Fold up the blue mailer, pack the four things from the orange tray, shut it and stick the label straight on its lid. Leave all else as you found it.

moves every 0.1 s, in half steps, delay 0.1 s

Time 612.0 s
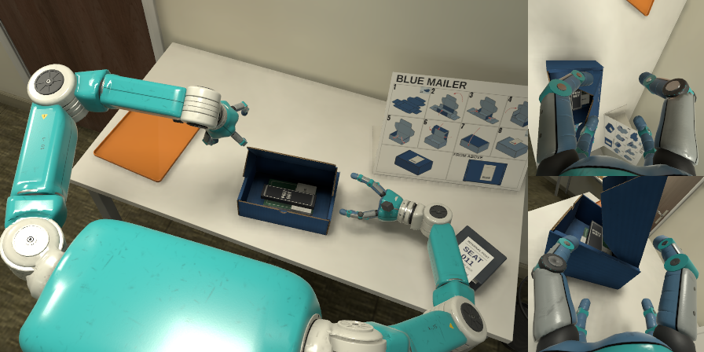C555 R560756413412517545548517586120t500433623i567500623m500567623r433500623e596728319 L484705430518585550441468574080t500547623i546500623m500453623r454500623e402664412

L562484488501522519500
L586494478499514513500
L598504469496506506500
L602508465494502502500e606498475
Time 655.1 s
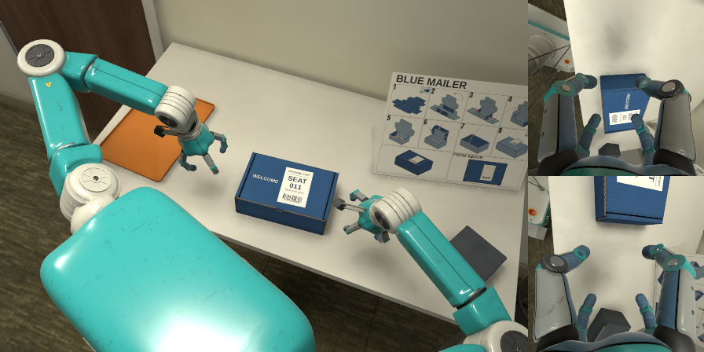C555 R560734383494589544585481550090t500448623i552500623m500551623r449500623e599694296 L468728421521597513450499587068t500540623i541500623m500459623r459500623e387668434

hold
hold
R499496498
hold
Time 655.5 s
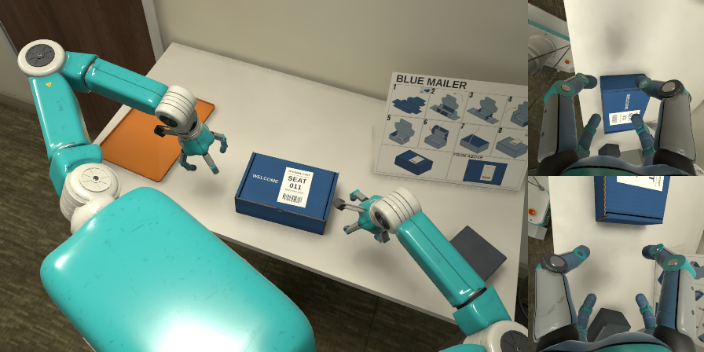C555 R560734383494589544585481550090t500448623i552500623m500551623r449500623e599694296 L468728421521597513450499587068t500540623i541500623m500459623r459500623e388668434

hold
R497498499
hold
hold
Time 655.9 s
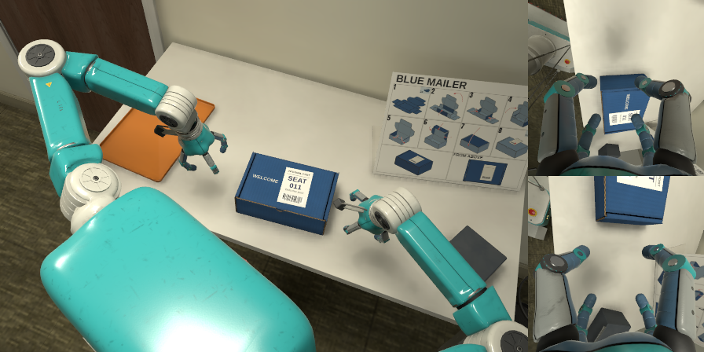C555 R560734383494589544585481550090t500448623i552500623m500551623r449500623e599694296 L468728421521597513450499587068t500540623i541500623m500459623r459500623e388668434

hold
hold
hold
hold
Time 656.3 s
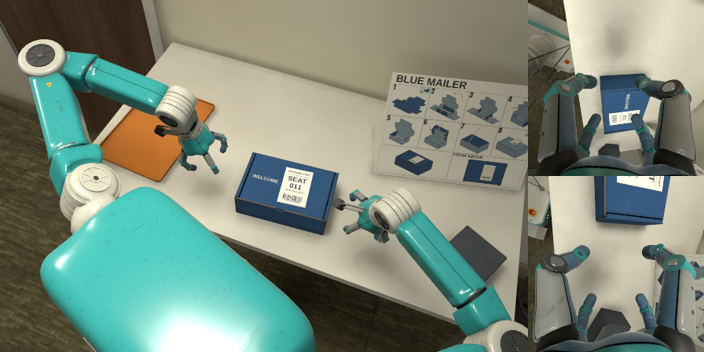C555 R560734383494589544585481550090t500448623i552500623m500551623r449500623e599694296 L468728421521597513450499587068t500540623i541500623m500459623r459500623e388668434

done
